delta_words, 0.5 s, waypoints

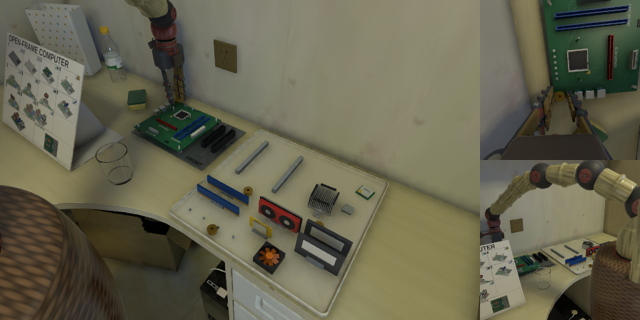R -232 547 926, 0 100 -1, -64 -1 -77, 29. Base. Camera 1379, 0 68 73, 100 0 0

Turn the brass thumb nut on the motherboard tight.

R right 1 up 3 away 1 ccw 63 tipleft 1 B500500500
